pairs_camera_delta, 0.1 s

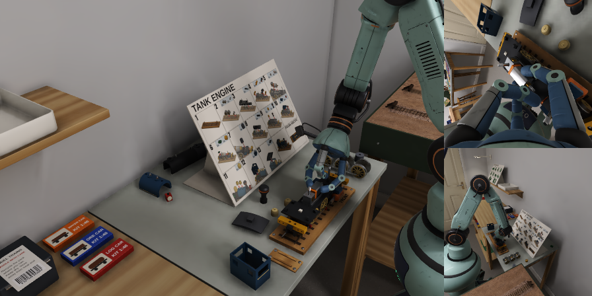R 236 94 1069, -39 91 -13, 49 33 81, 25, tips 0 28 104, 16 5 144, -16 6 144. Base. Camera 744, -3 -85 -52

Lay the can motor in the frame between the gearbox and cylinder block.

position x=+0 y=+3 z=+2 grip=-15 thumb thumb_x=+0 thumb_y=+1 thumb_z=+0 index index_x=-16 index_y=-3 index_z=-8 middle middle_x=+16 middle_y=-1 middle_z=-8 | base forward=+0 left=+0 turn_left=+0.0
